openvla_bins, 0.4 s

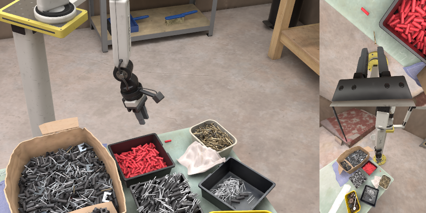R -53 38 1383, 30 78 55, -40 62 -67, 17. Camera 986, 5 -78 -63

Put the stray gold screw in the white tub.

128 131 131 128 128 127 65
